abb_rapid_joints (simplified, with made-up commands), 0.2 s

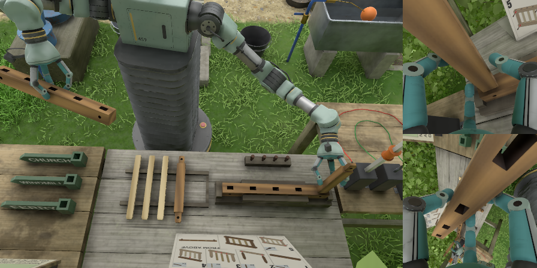R joints 120 56 -88 124 127 -98 -71, 462 -207 1171, 46 20 -87, -89 19 -42, 44, tips 0 -36 147, 23 14 145, -22 14 145. L joints 7 50 37 56 105 -55 42, 486 762 903, 94 13 -31, 14 -99 0, 66, tips 0 42 146, 34 -21 146, -35 -21 146. Torso joints 366. Base. Camera 930 322 1849, -51 -7 -86, -18 98 3
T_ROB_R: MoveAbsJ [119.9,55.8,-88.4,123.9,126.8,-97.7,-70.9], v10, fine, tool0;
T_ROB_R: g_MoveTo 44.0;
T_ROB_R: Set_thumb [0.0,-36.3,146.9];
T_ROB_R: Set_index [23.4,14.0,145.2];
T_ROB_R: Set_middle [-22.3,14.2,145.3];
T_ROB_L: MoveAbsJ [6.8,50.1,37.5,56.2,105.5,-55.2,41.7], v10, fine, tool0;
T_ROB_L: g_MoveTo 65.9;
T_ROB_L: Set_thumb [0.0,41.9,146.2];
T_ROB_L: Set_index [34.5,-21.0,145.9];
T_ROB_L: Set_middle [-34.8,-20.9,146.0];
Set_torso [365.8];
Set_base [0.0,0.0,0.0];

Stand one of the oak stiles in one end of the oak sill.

T_ROB_R: MoveAbsJ [120.1,55.8,-88.4,124.0,126.9,-97.8,-70.8], v10, fine, tool0;
T_ROB_R: g_MoveTo 28.9;
T_ROB_R: Set_thumb [0.0,-18.7,141.3];
T_ROB_R: Set_index [21.1,2.5,142.2];
T_ROB_R: Set_middle [-21.2,2.2,142.4];
T_ROB_L: MoveAbsJ [5.5,50.0,38.2,57.4,105.6,-55.2,42.3], v30, fine, tool0;
T_ROB_L: g_MoveTo 67.7;
T_ROB_L: Set_thumb [0.0,42.5,146.3];
T_ROB_L: Set_index [35.6,-21.4,146.3];
T_ROB_L: Set_middle [-36.0,-21.1,146.4];
Set_base [-0.1,0.2,0.0];
